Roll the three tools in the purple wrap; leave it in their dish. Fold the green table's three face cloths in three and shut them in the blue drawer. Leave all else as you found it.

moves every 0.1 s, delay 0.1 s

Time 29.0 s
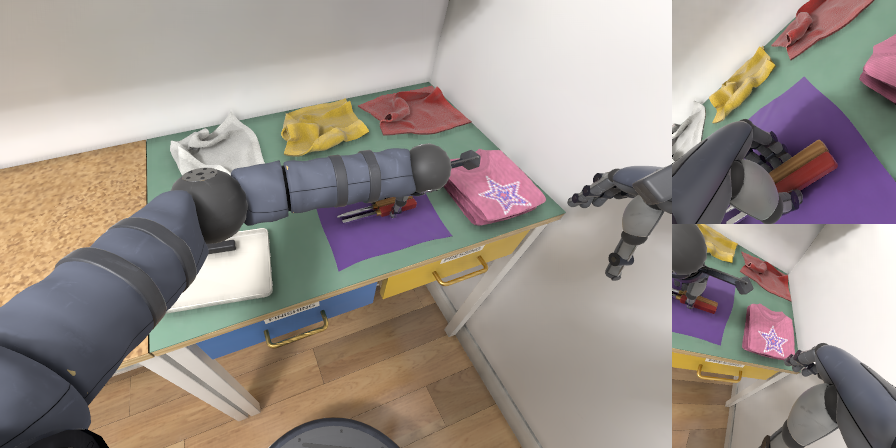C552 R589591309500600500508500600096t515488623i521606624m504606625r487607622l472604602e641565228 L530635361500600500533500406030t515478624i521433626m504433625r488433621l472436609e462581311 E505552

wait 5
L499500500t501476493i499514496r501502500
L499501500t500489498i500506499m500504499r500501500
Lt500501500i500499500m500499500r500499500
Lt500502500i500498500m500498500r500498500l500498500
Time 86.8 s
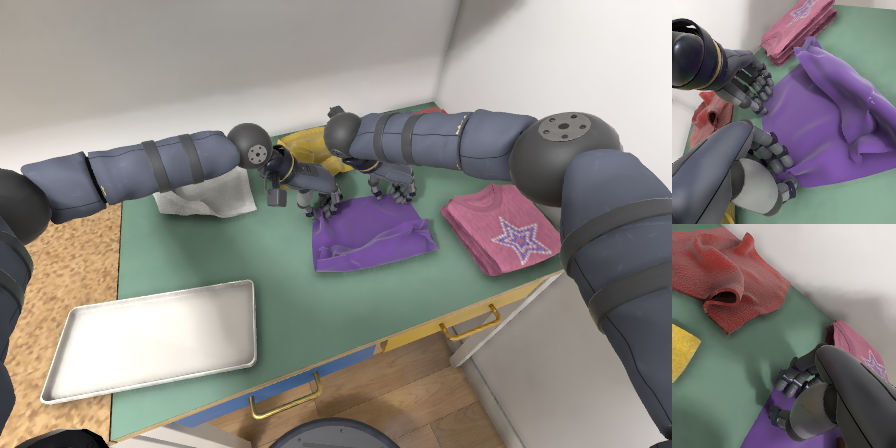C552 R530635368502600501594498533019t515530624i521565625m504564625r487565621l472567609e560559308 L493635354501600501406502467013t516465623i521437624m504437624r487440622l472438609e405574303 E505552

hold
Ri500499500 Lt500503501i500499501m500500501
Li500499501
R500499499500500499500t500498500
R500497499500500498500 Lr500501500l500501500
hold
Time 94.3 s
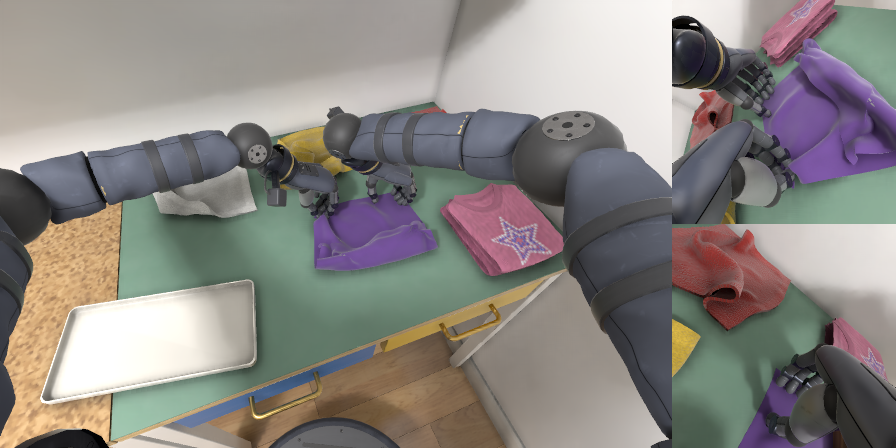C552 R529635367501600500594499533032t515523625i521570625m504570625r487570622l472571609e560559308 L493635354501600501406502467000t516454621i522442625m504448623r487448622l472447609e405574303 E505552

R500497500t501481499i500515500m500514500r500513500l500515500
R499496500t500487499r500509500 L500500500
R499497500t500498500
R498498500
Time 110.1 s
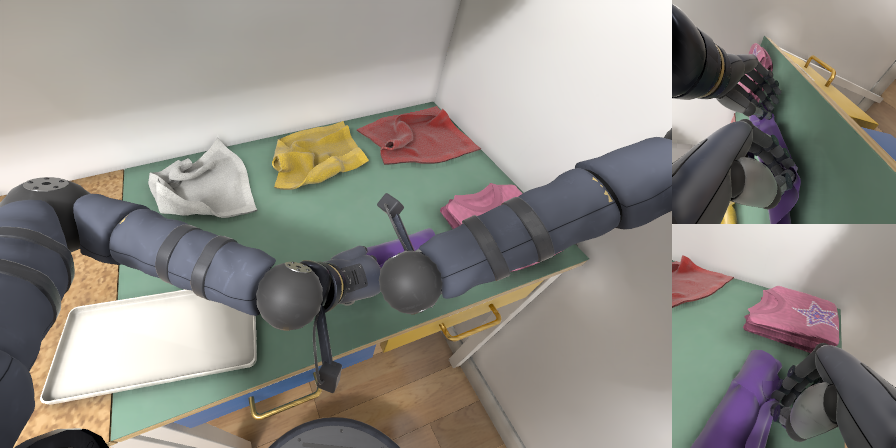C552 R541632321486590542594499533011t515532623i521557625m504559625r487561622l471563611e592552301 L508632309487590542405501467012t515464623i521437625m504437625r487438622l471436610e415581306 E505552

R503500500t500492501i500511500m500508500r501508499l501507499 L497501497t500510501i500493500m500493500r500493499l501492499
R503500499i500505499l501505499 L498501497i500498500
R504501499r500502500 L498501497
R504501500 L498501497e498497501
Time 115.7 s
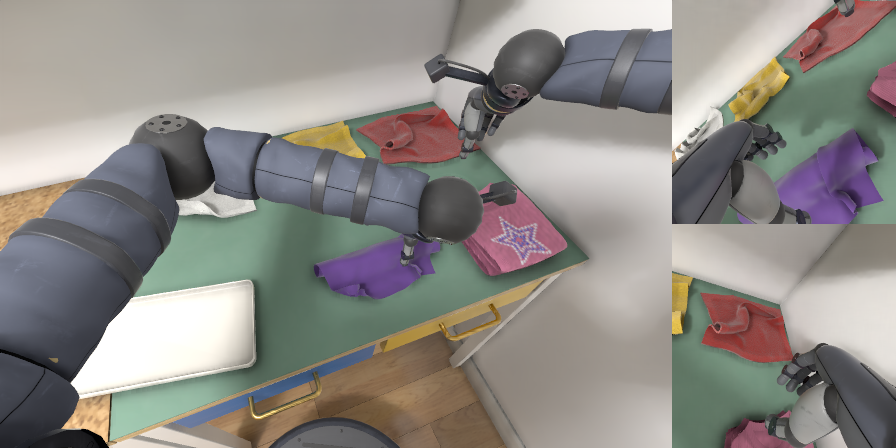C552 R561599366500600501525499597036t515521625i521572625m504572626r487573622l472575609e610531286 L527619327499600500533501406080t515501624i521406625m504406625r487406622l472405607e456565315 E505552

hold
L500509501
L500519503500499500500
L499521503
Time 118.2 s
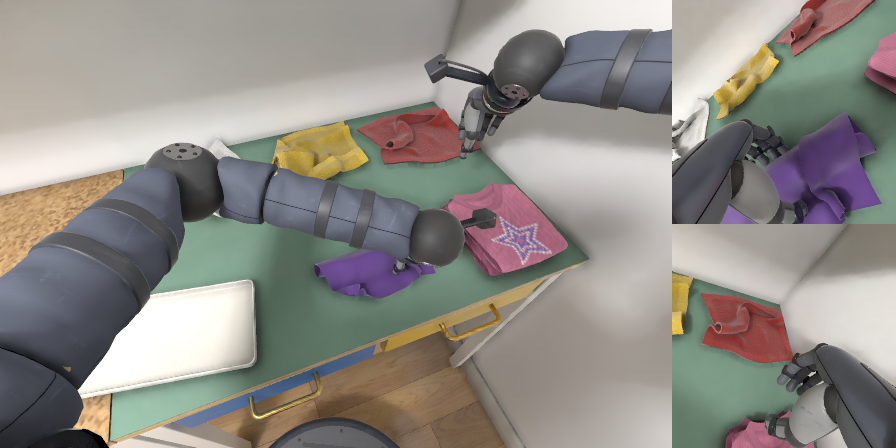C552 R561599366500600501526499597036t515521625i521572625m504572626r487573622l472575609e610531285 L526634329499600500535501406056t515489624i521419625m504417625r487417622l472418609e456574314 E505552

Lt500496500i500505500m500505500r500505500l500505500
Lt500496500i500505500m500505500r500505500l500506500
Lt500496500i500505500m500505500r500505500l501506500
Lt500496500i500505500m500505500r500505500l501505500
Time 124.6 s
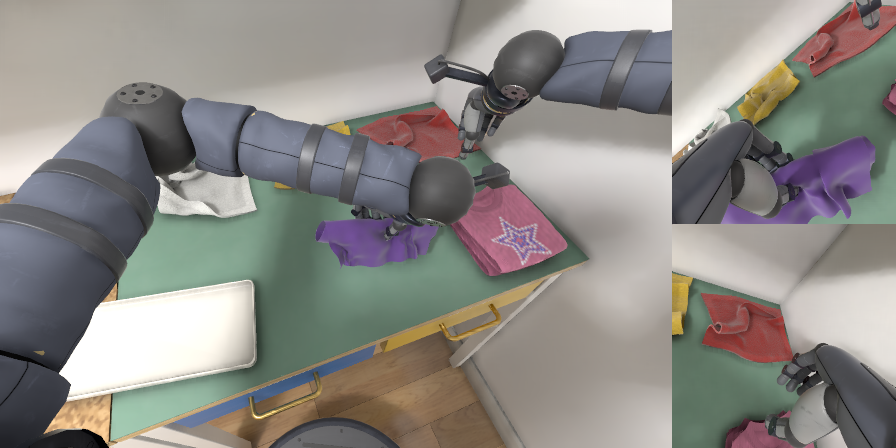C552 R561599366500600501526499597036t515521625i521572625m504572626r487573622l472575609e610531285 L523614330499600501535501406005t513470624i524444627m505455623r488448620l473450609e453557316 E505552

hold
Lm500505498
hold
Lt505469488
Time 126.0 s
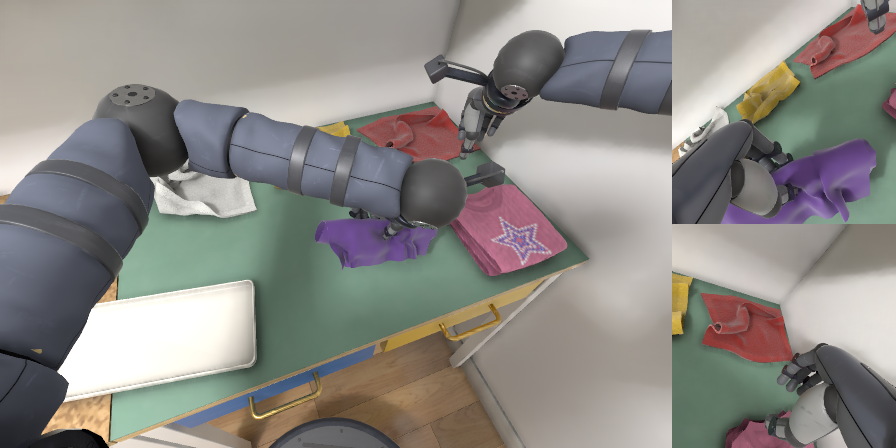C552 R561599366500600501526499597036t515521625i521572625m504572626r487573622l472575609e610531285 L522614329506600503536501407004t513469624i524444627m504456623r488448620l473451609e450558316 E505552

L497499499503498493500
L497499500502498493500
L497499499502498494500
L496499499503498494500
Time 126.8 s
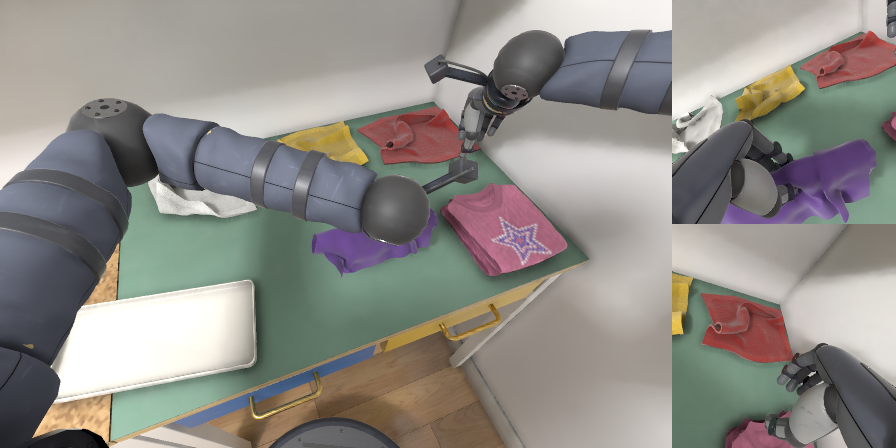C553 R561599366500600501526499597036t515521625i521572625m504572626r487573622l472575609e611531285 L521614329525596512542501409004t512469624i524444627m504456623r488448620l473451609e441562316 E505552

hold
hold
hold
hold
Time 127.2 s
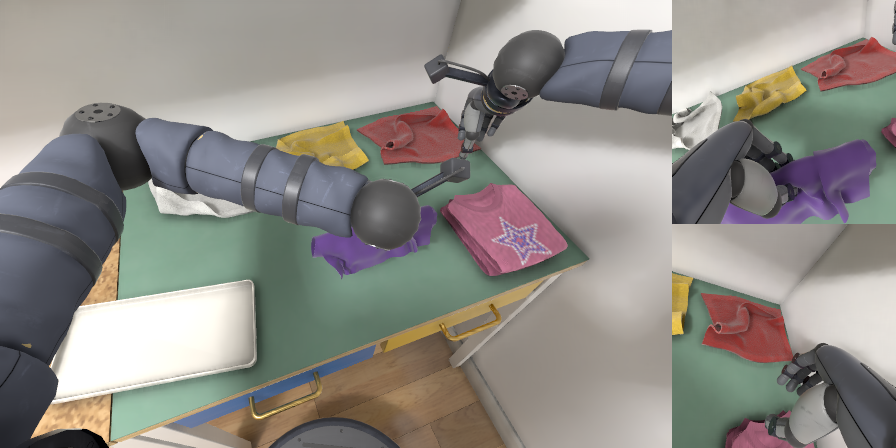C553 R561599366500600501526499597036t515521625i521572625m504572626r487573622l472575609e610531285 L520614329528595513543500410004t512469624i524444627m504456623r488448620l473451609e440562316 E505552

hold
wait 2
B497500502
B487500510
B472499522
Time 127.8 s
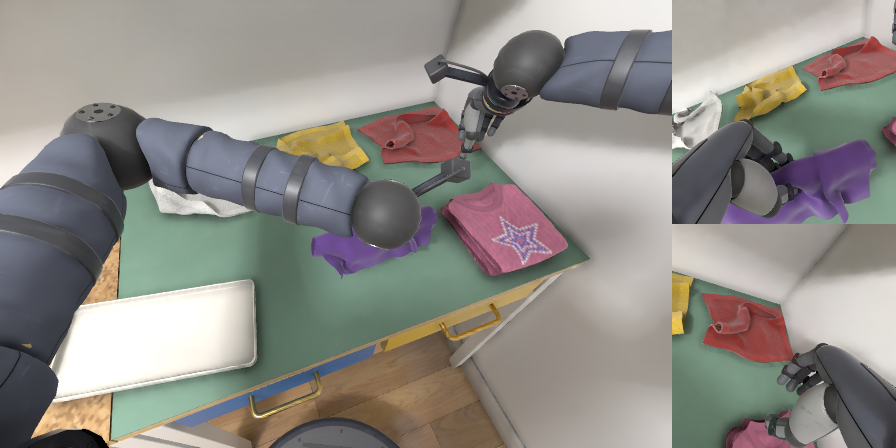C553 R561599366500600500526500597036t515521625i521572625m504572626r487573622l472575609e611531285 L520614329527595513543500410004t512469624i524444627m504456623r488448620l473451609e440562316 E505552

R498496496 L498498496 B459499533
R496495495 Le500497500 B450498539
L498497495501500499500 B448498540
R499500499500499500500 B452498537
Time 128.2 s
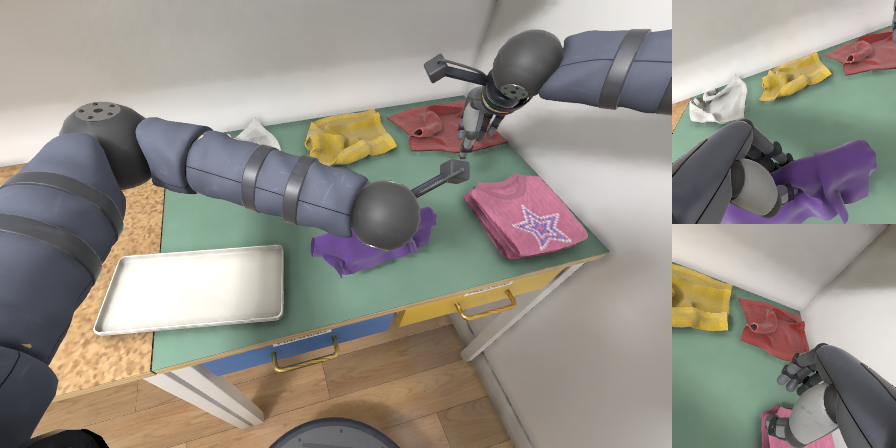C552 R561598367500600501525499597036t515521625i521572625m504572626r487573622l472575609e611531287 L520614329528595514543500410004t512469624i524444627m504456623r488448620l473451609e440562317 E505552

R502502501 B463499528
B477500517
R503502502
hold
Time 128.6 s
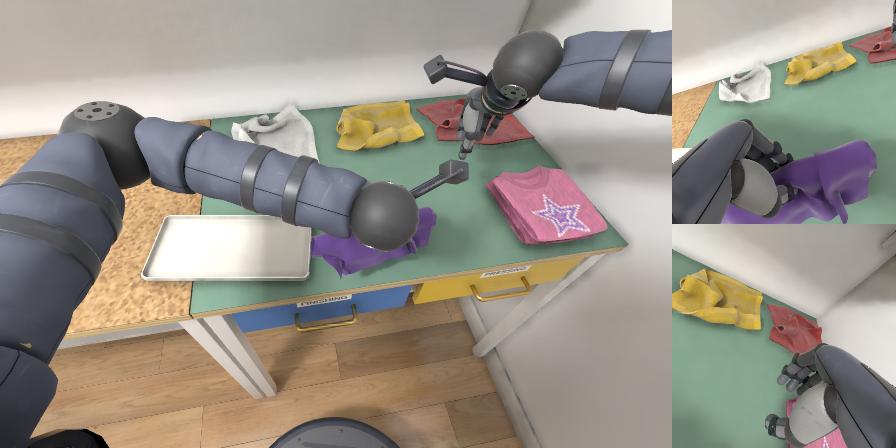C552 R561598367500600501525499597036t515521625i521572625m504572626r487573622l472575609e611532287 L520614329528595514543500410004t512469624i524444627m504456623r488448620l473451609e440562317 E505552

R501502503
hold
L500498498
hold
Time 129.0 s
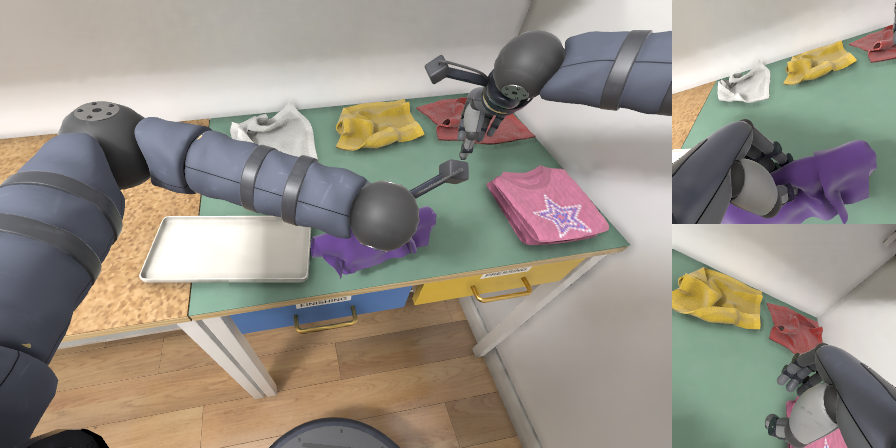C553 R561599366500600500525500597036t515521625i521572625m504572626r487573622l472575609e611531285 L520614329528595513543500410004t512469624i524444627m504456623r488448620l473451609e439562316 E505552

hold
hold
hold
hold
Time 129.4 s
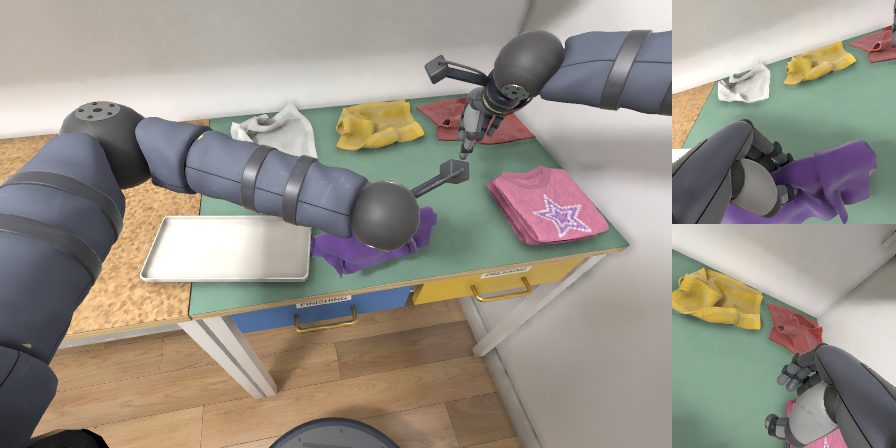C553 R561599366500600500525500597036t515521625i521572625m504572626r487573622l472575609e610531285 L520614329528595513543500410004t512469624i524444627m504456623r488448620l473451609e439562316 E505552

L492499506502501500500
L485499513504502501500
L481499516504503501500
L481499516504503501500
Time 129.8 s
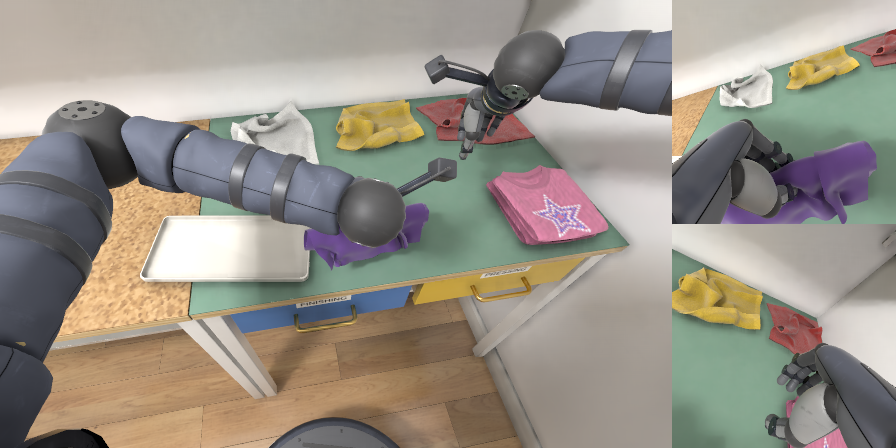C553 R561599366500600500525500597036t515521625i521572625m504572626r487573622l472575609e610531285 L516614333527595516541504409004t512469624i524444627m504456623r488448620l473451609e436561316 E505552

L481499515504502501500
L482498514505502501500e480494496
L482499514505503501500e480494495
L481499514504503501500e478496494
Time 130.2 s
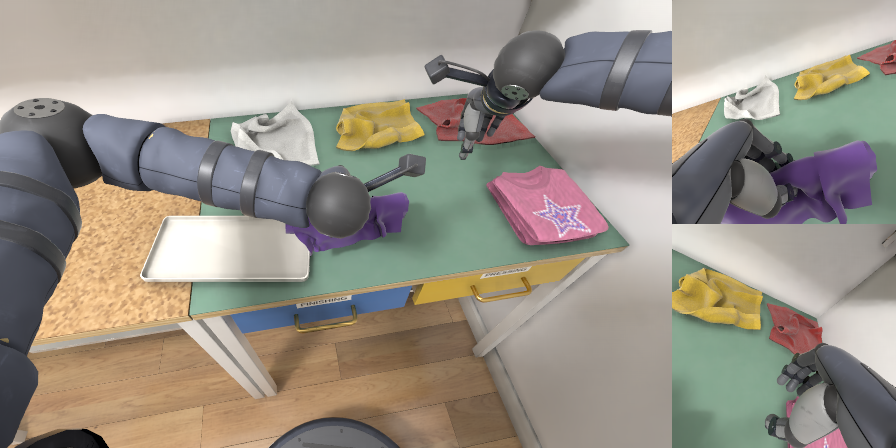C553 R561599366500600500525500597036t515521625i521572625m504572626r487573622l472575609e610532286 L507614341526594522537512408004t512469624i524444627m504456623r488448620l473451609e424560313 E505552

L480500513504502501500e480496494
L480499512504502501500
L480499512504503501500
L480499511505503501500
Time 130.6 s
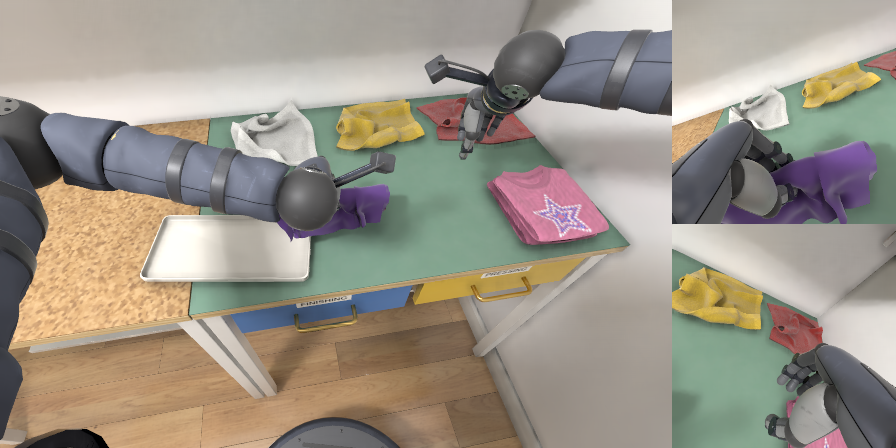C553 R561599366500600500525500597036t515521625i521572625m504572626r487573622l472575609e611531285 L499614346525593526533517407004t512469624i524444627m504456623r488448620l473451609e418558311 E505552

L480499510506502501500
L479500509506502501500
L478500509507503500500e477498488
L477500509507503500500
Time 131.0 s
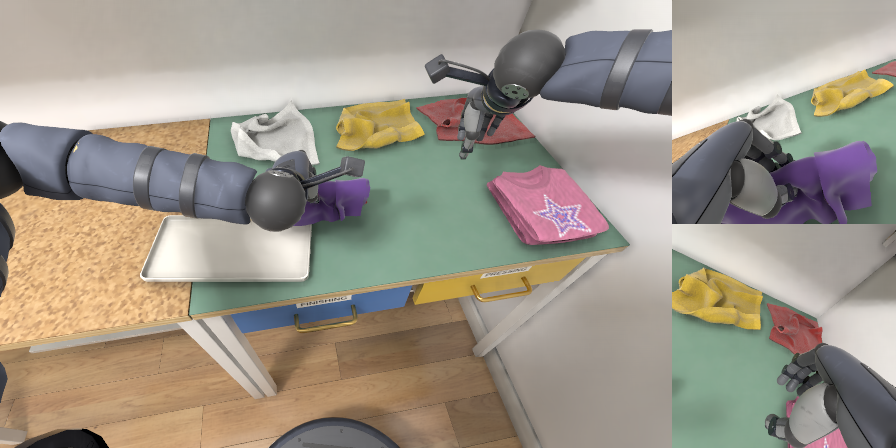C553 R561599366500600500525500597036t515521625i521572625m504572626r487573622l472575609e611531285 L489614351525591534529527408004t512469624i524444627m504456623r488448620l473451609e406558305 E505552

L476500508507503501500
L476500507507503501500
L476500507508503501500
L476500507508503501500e480500484
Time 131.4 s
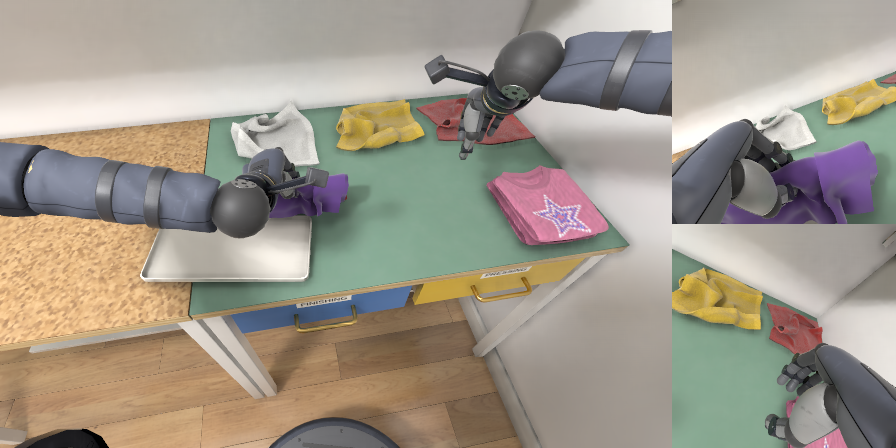C553 R561599366500600500525500597036t515521625i521572625m504572626r487573622l472575609e611532285 L480614355525587542525536410004t512469624i524444627m504456623r488448620l473451609e398558301 E505552

L476500506507502500500
L476499506507502500500
L476500506508503501500
L477500507508503501500
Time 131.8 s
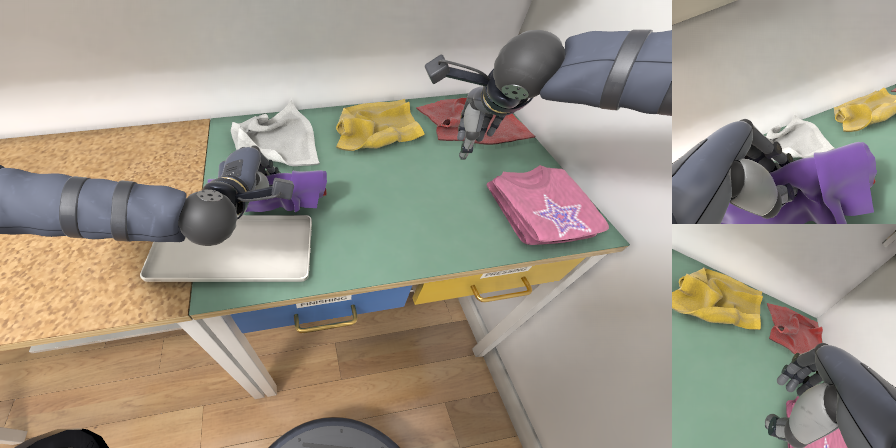C553 R561599366500600500525500597036t515521625i521572625m504572626r487573622l472575609e611531285 L468614358526582551520548414004t512469624i524445627m504456623r488448620l473451609e387560291 E505552

L479501506507503500500
L480501505507503500500e487502484
L482501505508502501500e489501487
L483501506508502501500e493505489
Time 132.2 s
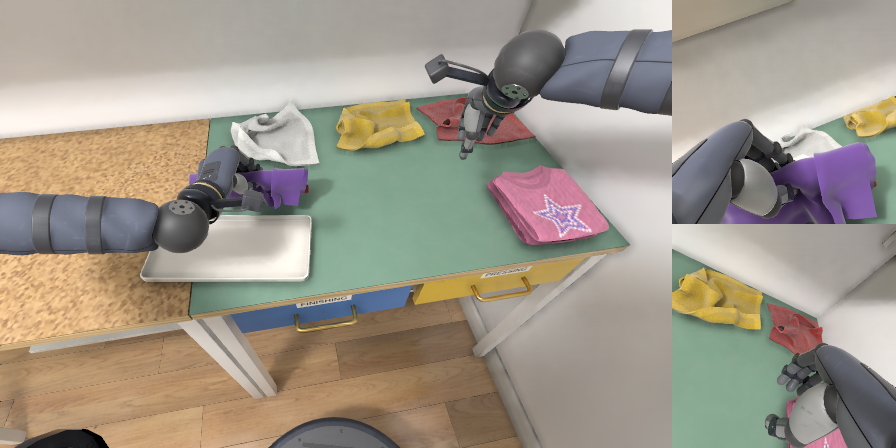C553 R561599366500600500525500597036t515521625i521572625m504572626r487573622l472575609e611531285 L459614361528576559515557419004t512469624i524445627m504456623r488448620l473451609e381561284 E505552

L484503506508502500500e494506490
L485503505509502499500
L486504505509501500500
L488504504508501500500
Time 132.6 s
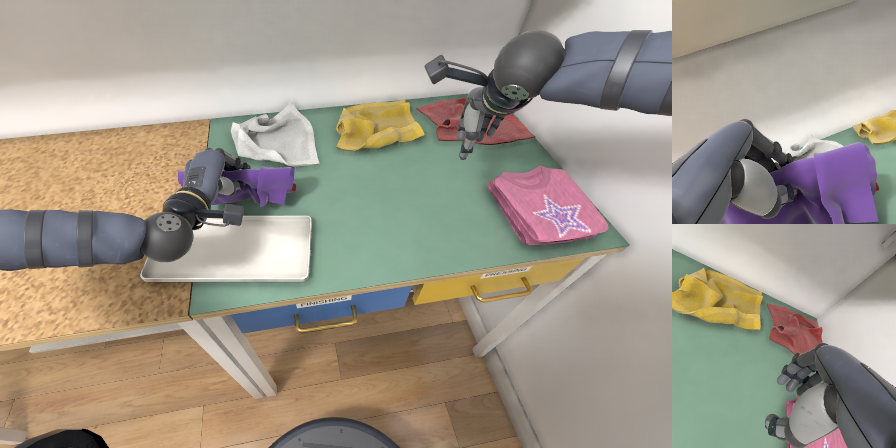C552 R561599366500600500525500597036t515521625i521572625m504572626r487573622l472575609e611532285 L453616364529568567513567427004t512469624i524445627m504456623r488448620l473451609e379564280 E505552

L493502502505501500500
hold
L500499500
hold
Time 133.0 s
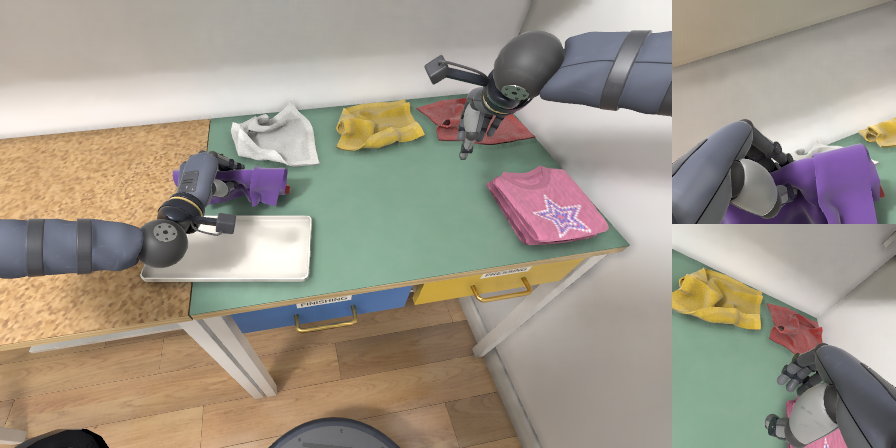C553 R561599366500600500525500597036t515521625i521572625m504572626r487573622l472575609e611532285 L451617365529565570512570430004t512469624i524445627m504456623r488448620l473451609e378565279 E505552

hold
Li495523490
hold
hold
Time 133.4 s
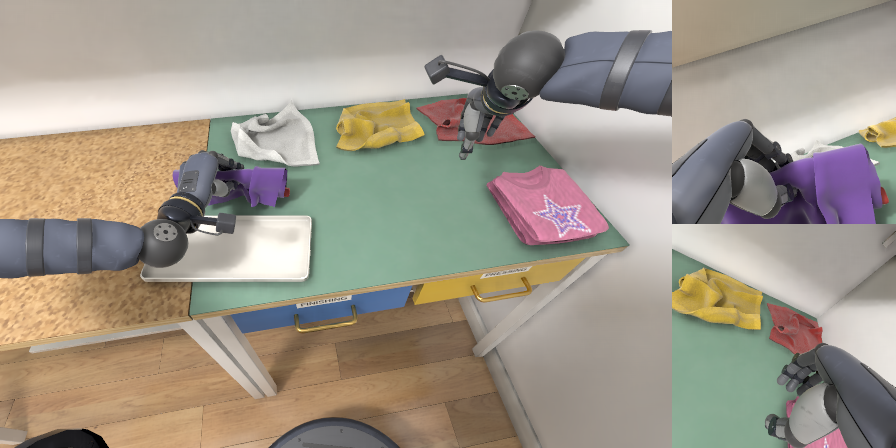C553 R561599366500600500525500597036t515521625i521572625m504572626r487573622l472575609e611532285 L451617365529565570512570430003t511469624i521445627m504456623r488448620l473451609e378565279 E505552

hold
Li498523490
hold
hold
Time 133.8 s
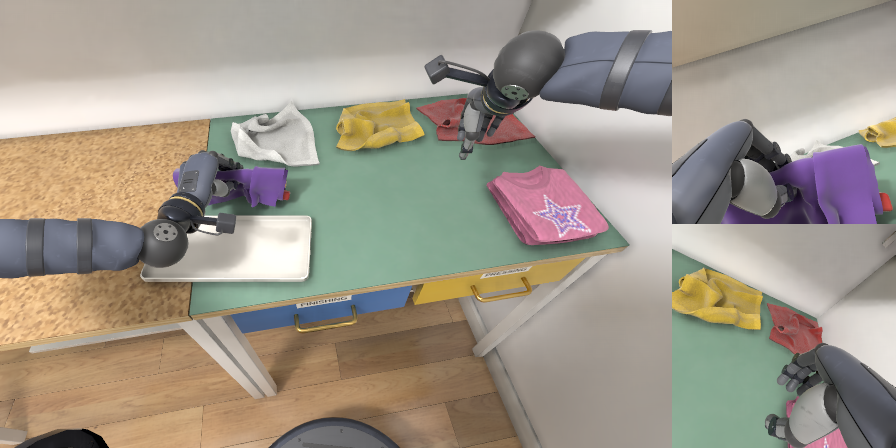C553 R561599366500600500525500597036t515521625i521572625m504572626r487573622l472575609e611531285 L451617365529565570512570430003t511469624i522446627m504456623r488448620l473451609e378565279 E505552

hold
hold
hold
hold
L499498493500501499500
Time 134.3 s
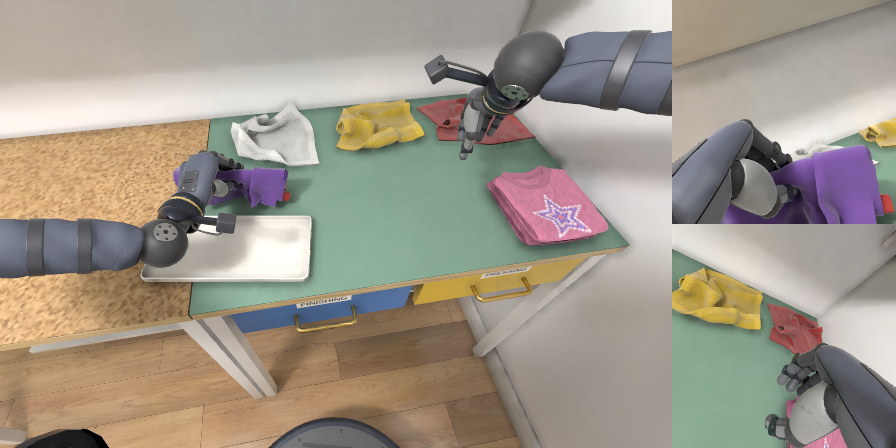C553 R561599366500600500525500597036t515521625i521572625m504572626r487573622l472575609e611531285 L451617365529565570512570430003t511469624i523446627m504456623r488448620l473451609e378565279 E505552

L498497487
L497497484500501499500
L497498484501501499500
L496499485501501498500
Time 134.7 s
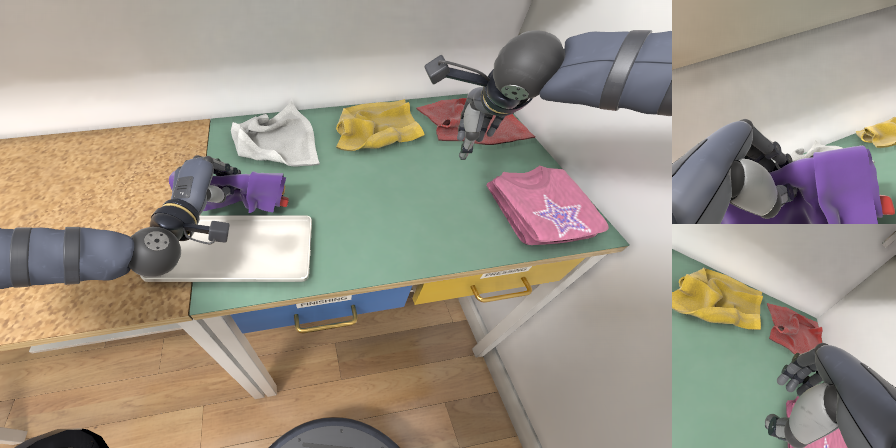C552 R561599366500600500525500597036t515521625i521572625m504572626r487573622l472575609e611532286 L450616359531565570512570430003t511469624i523446627m504456623r488448620l473451609e376565276 E505552

L497499485
L497500484
L497502484e495497492
L498504486
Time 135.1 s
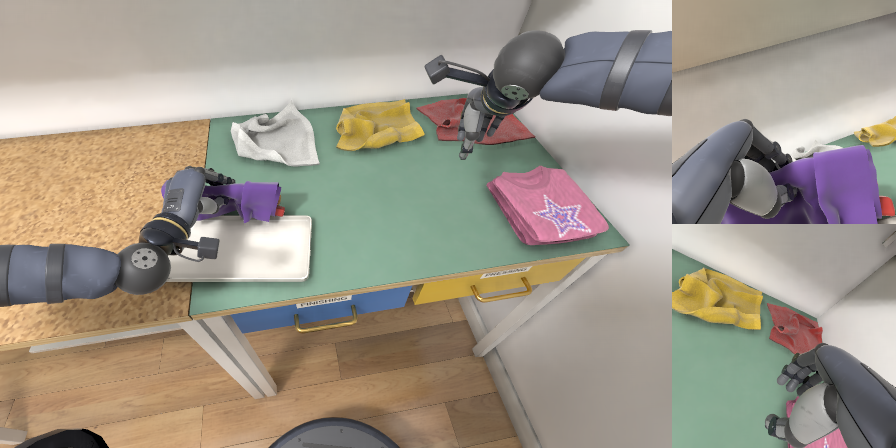C552 R561599366500600500525500597036t515521625i521572625m504572626r487573622l472575609e611531286 L448616352532564570513570430003t511469624i523446627m504456623r488448620l473451609e373565270 E505552

L499504490
L500506493
L500507495
L500508496
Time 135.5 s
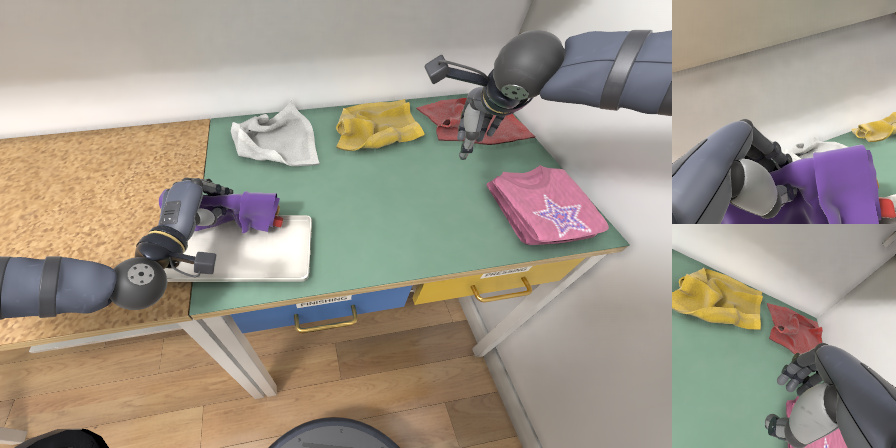C553 R561599366500600500525500597036t515521625i521572625m504572626r487573622l472575609e611531285 L448619348532564570513570430003t511469624i523446627m504456623r488448620l473451609e373565269 E505552

L500508497
L500507496499500500500
L500507495498500501500
L500506495498499502500
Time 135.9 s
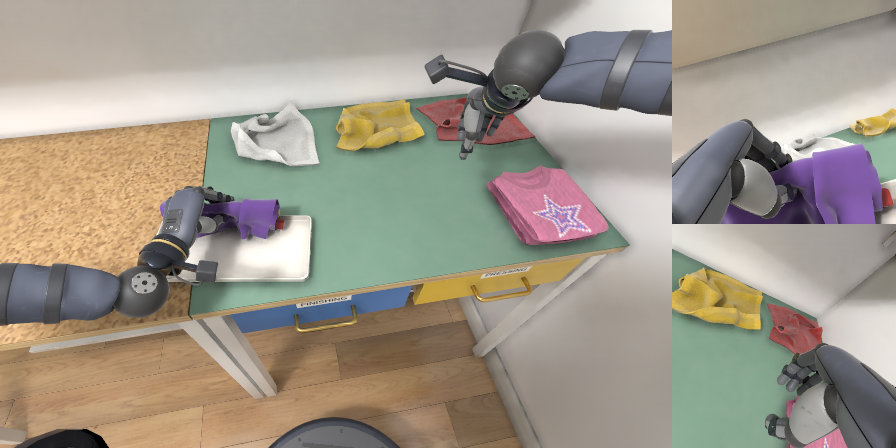C553 R561599366500600500525500597036t515521625i521572625m504572626r487573622l472575609e611531285 L448622347532565569512570429003t511469624i523446627m504456623r488448620l473451609e373567269 E505552

L501506494498498502500
L501506494498498502500
L501506494498499502500
L501505493497498502500
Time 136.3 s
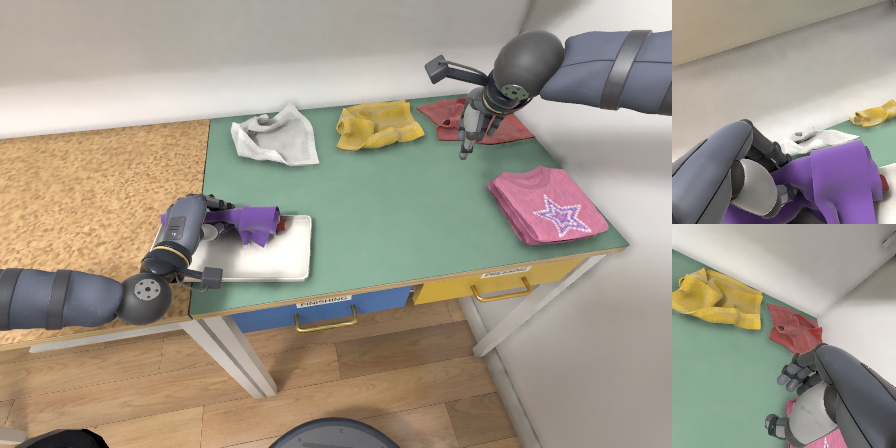C552 R561599366500600500525500597036t515521625i521572625m504572626r487573622l472575609e611531285 L448625344529567568512568428003t512469624i523446627m504456623r488448620l473451609e374568270 E505552

L500505493497498502500
L500503496
hold
hold
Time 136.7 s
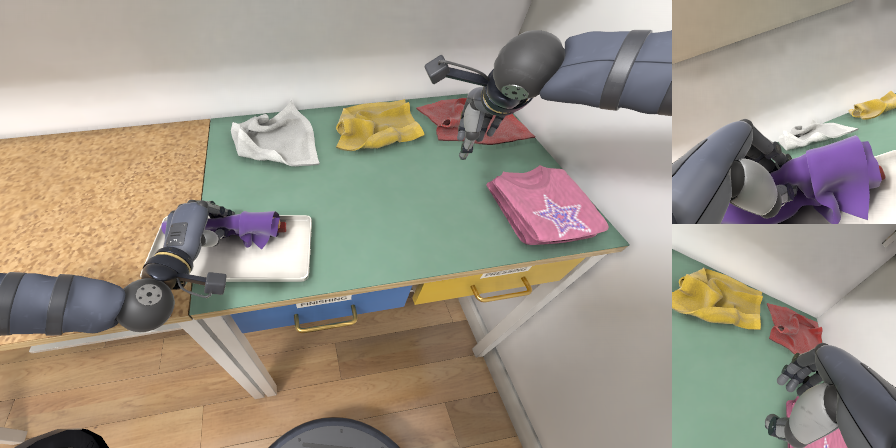C552 R561599366500600500525500597036t515521625i521572625m504572626r487573622l472575609e611531286 L448626342526570567512566426002t512469624i522447627m504456623r488448620l473451609e374568270 E505552

Lt505476493i497518493m500502499
Lt505477493i497517493
L500500498500500501500
L501502495499499502500t506475492
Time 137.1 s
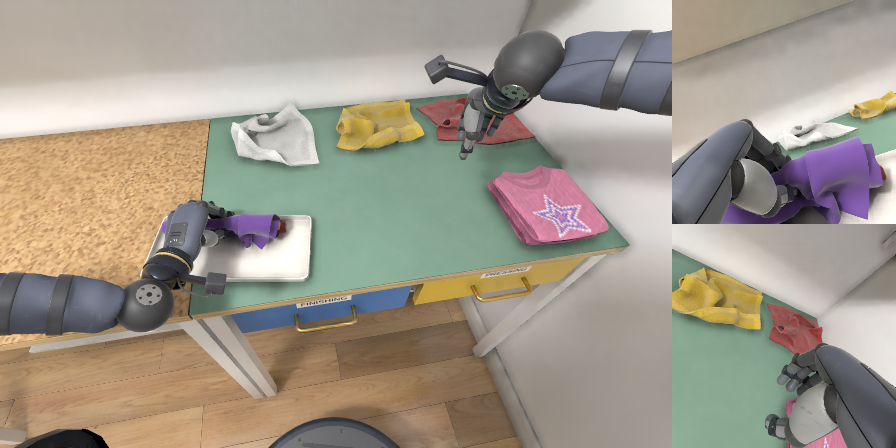C552 R561599366500600500525500597036t515521625i521572625m504572626r487573622l472575609e611531285 L448627342526570567512566426003t511470624i522447626m504457623r488448620l473451609e374568270 E505552

L501503493498498502500i498517493
L501504493t505478494i498515494m501501500r500499501
L500504493499499502500t505475492i500516493
L500503493499498502500t505474491i501515493m501502499r500501500e502500504
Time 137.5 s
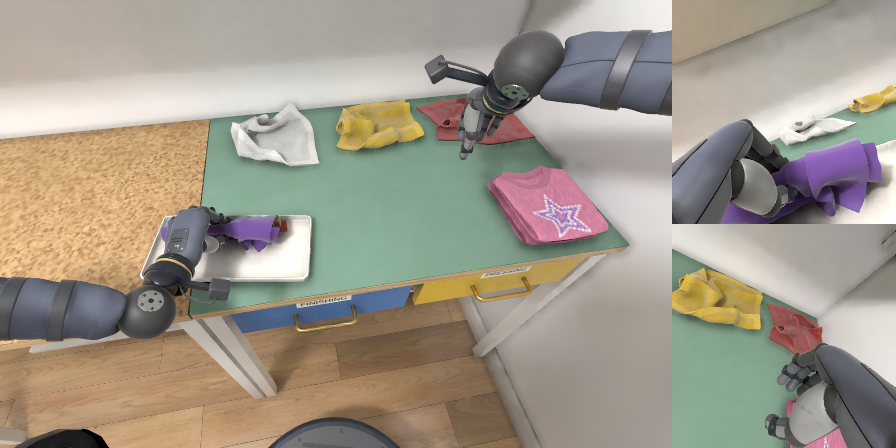C552 R561599366500600500525500597036t515521625i521572625m504572626r487573622l472575609e611531285 L448628339522572566512565425001t514469624i523450626m505456624r488447621l473451609e374569270 E505552

L501502493498498502500t503476492i497514494m500502499
L501502494498498502500
L501502494498498502500
L501503494497499502500
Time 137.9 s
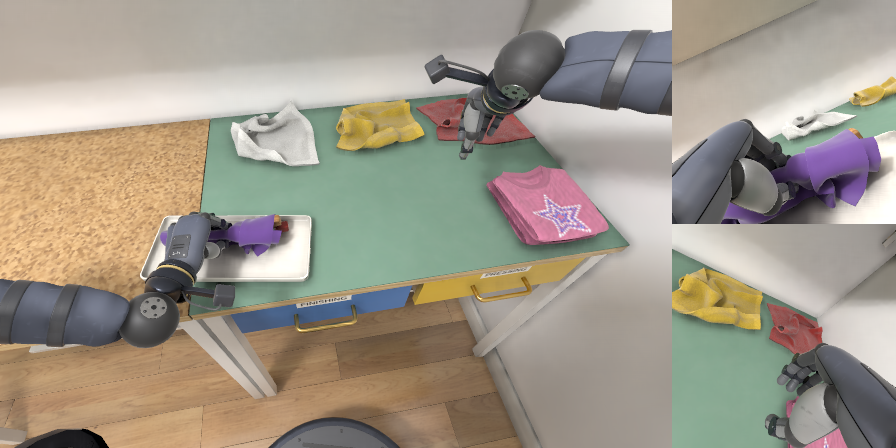C552 R561599366500600500525500597036t515521625i521572625m504572626r487573622l472575609e611531285 L448630336518574565512563424000t515467624i524449626m504456624r488448621l473451609e375569272 E505552

L500503495496499502500
L500503495496498502500t502479493
L500504495497498502500t502476491i495516493m501504498
L501503495497498502500t502479493i495515494m500503498
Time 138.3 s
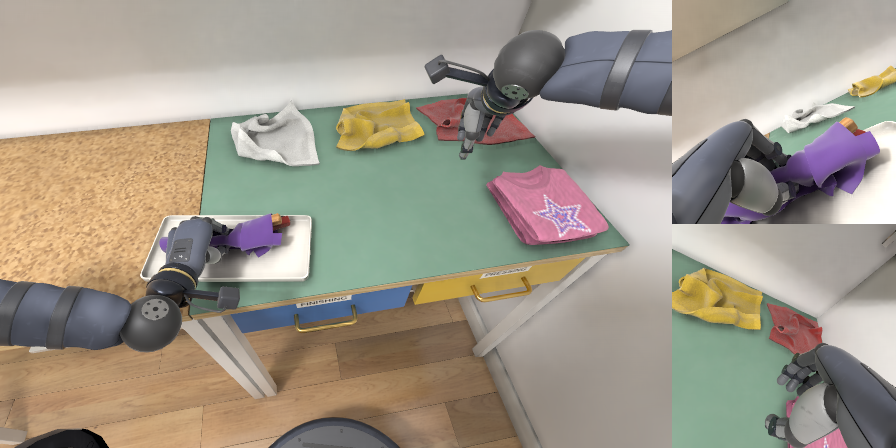C552 R561599366500600500525500597036t515521625i521572625m504572626r487573622l472575609e611531285 L448631334514578561512560421000t515467624i525449626m505456624r488448621l473451609e375570272 E505552

L501501496
L501500498499500501500
Lt502483495i503514495m501502499
hold
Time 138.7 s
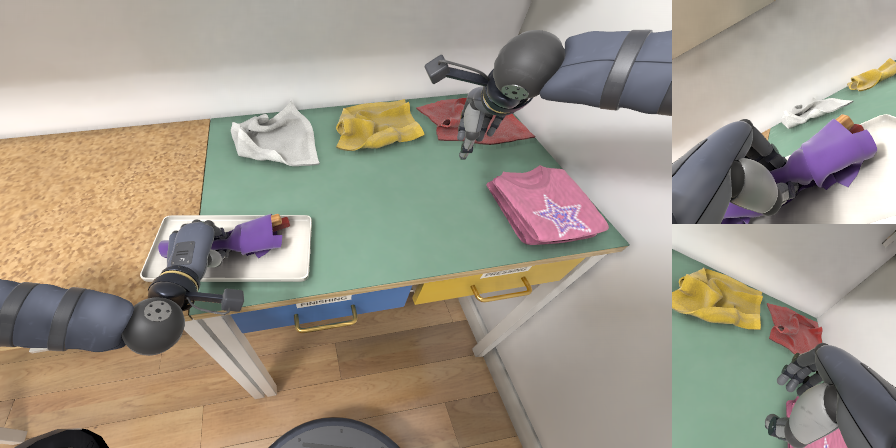C552 R561599366500600500525500597036t515521625i521572625m504572626r487573622l472575609e611531286 L449632333512579560512558420000t515466624i518448626m504456624r488448621l473452609e376570273 E505552

Lt502482494i502515494
Lt502481494
Lt502480494
Lt502478493i496513495m500503499
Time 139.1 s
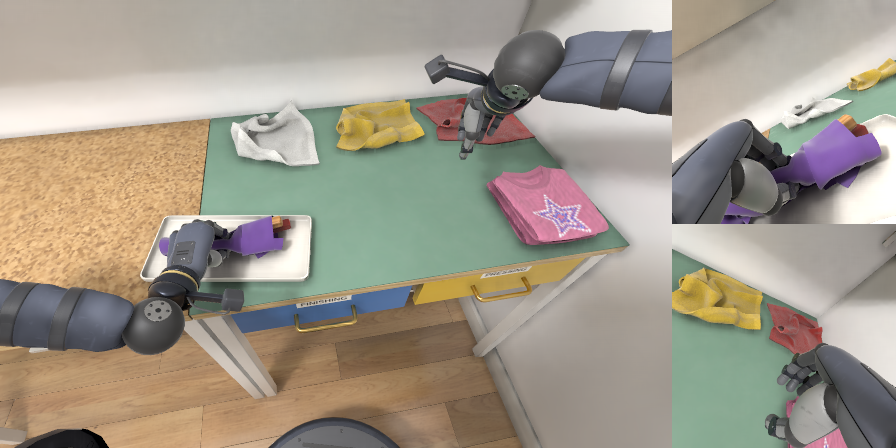C552 R561599366500600500525500597036t515521625i521572625m504572626r487573622l472575609e611531286 L449632333513579560512558420000t515467624i524451625m505456624r488449620l473451609e376570273 E505552

Lt502477492i496513494
L500500500498499500500i496515494m500503498
L500500501495499501500t502477492
L500500502494499502500t502476491
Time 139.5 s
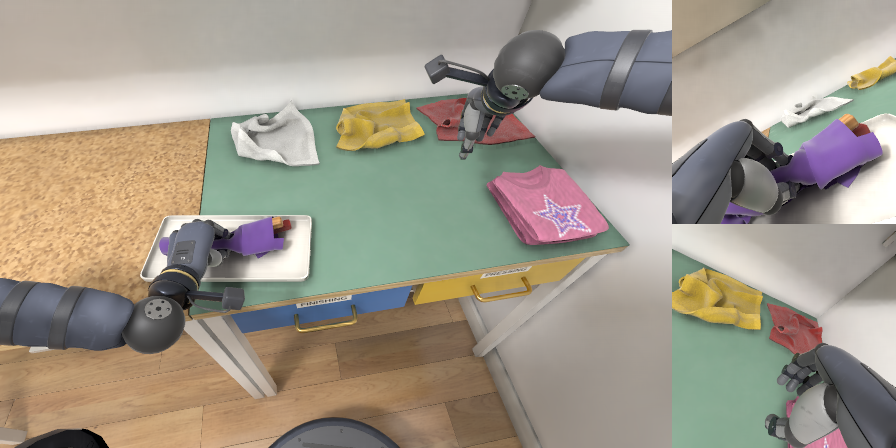C552 R561599366500600500525500597036t515521625i521572625m504572626r487573622l472575609e611531286 L449632333512581557513556418000t516467624i527451625m504456624r488449620l473451609e376569273 E505552

L500500502494499502500i492513494m500503498
L501500502494499502500
L501500503493499501500
L501500502495499501500i495515494
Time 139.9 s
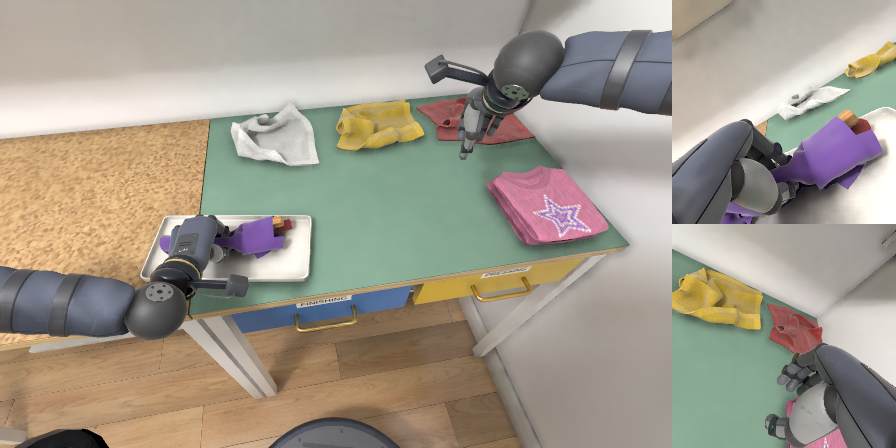C552 R561599366500600500525500597036t515521625i521572625m504572626r487573622l472575609e611531286 L449632334509587549512548413000t516466624i524450626m504456623r488449620l473451609e376568274 E505552

L500500500
hold
hold
Lm501503499
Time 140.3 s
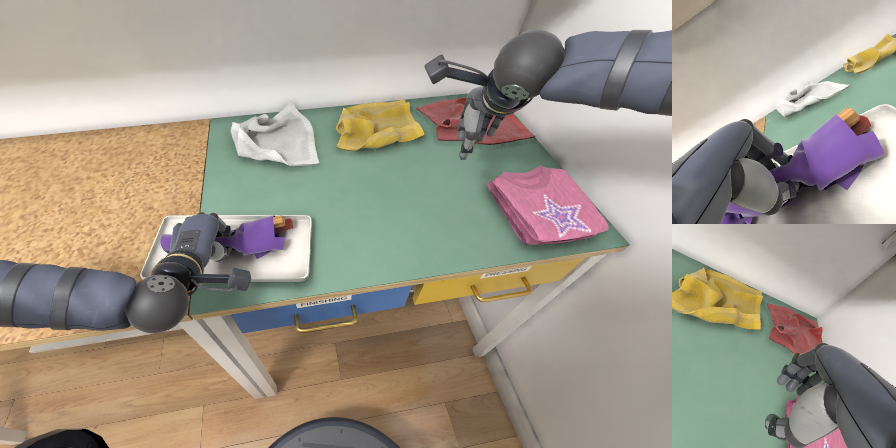C552 R561599366500600500525500597036t515521625i521572625m504572626r487573622l472575609e611531286 L449632334508588548513547412000t516466624i526450626m504456623r488449620l473451609e376567275 E505552

Lt501484495i494509496m500497500r500496501l497496501
Lt499499499i496495500m500488501r500491501l497486501
Lt499509500i497484500m500477502r500487501l498481501
Lt500512501i499483500m501482501r500490500l501483499
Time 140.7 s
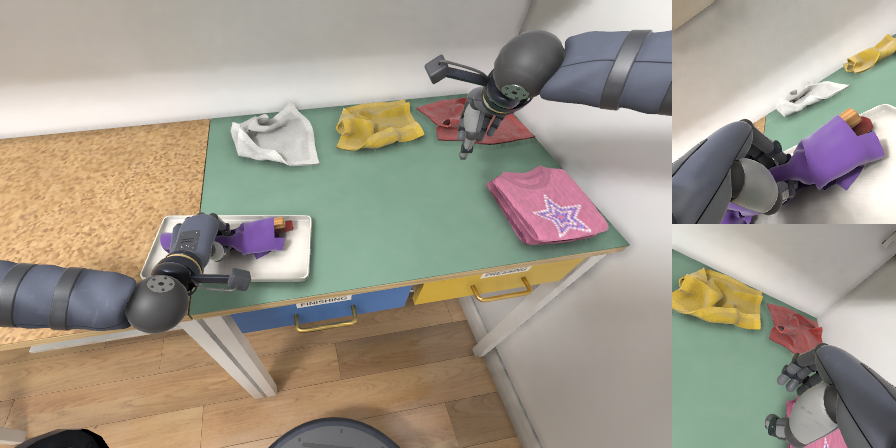C552 R561599366500600500525500597036t515521625i521572625m504572626r487573622l472575609e611531285 L449632334508588548513547412001t515464623i523447625m504448624r488442621l471442610e376567275 E505552

Lt500511502i498485500m500487501r500490500l502491499
Lt500505501i498493500l501496499
Li499498499
Lt500503500m500499500
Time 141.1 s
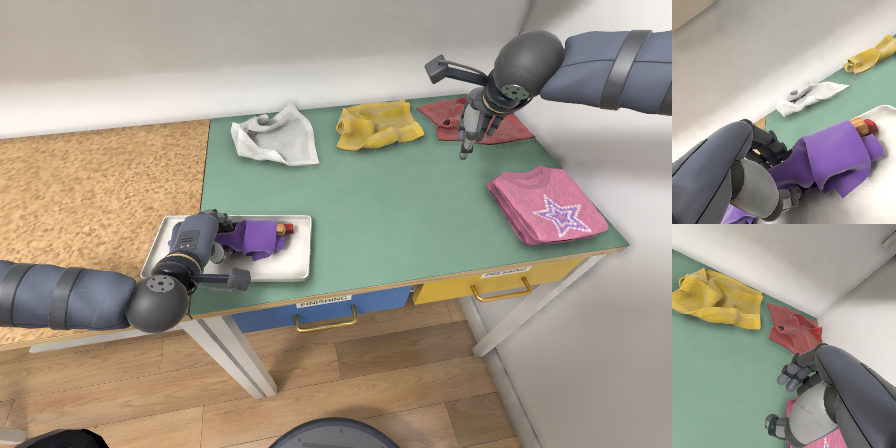C552 R561599366500600500525500597036t515521625i521572625m504572626r487573622l472575609e611531286 L449632334508587548513547412029t515475624i521430625m504431625r488430621l472428609e376567275 E505552

Li500501500
Li500500501
hold
Lt499503500
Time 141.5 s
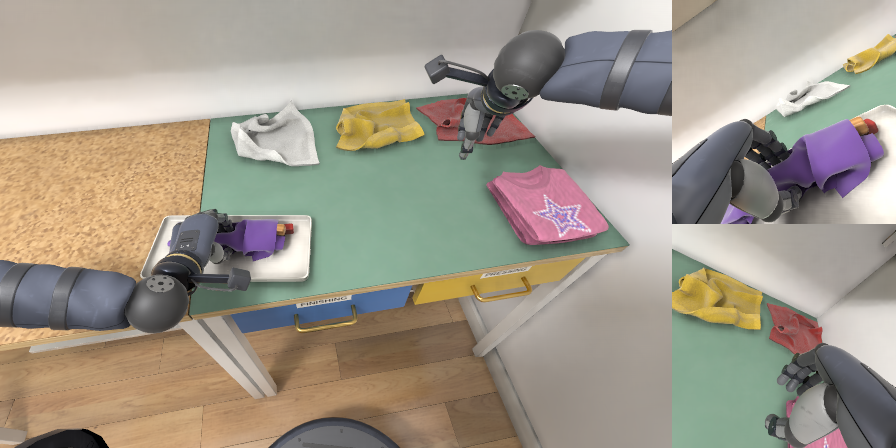C552 R561599366500600500525500597036t515521625i521572625m504572626r487573622l472575609e611531286 L449632334508588548513547412029t515475624i521431626m504431625r488430621l472428609e376567275 E505552

hold
Lt499504501
hold
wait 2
L500499499498500501500
